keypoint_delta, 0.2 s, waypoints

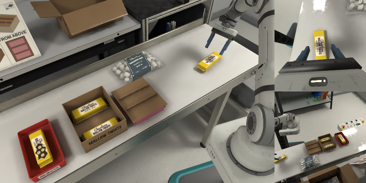R 368 697 882, -42 81 -40, -68 0 73, 75. Base. Camera 784, -4 75 66, 100 5 0

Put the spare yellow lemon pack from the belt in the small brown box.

R490520490500500500500500500 B500500501
